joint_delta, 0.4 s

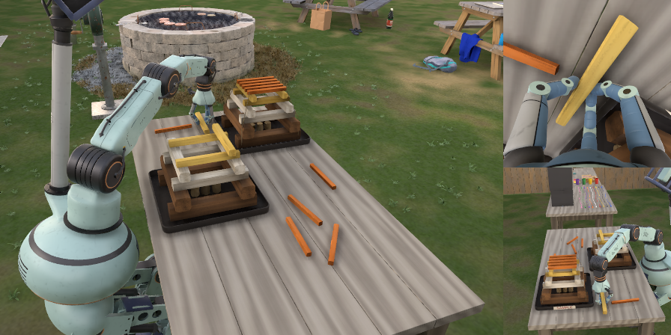R joints -36 49 44 -5 79 53, 525 393 19, -6 2 -100, 96 -28 -7, 15, tips 0 -21 146, 6 11 141, -5 11 141. Torso joints 80. Base. Camera -229 -1050 763, 49 70 -52, 82 -57 2

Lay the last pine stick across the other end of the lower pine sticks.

R511392648501459492485t500519491i491487492m509487492 B500500500
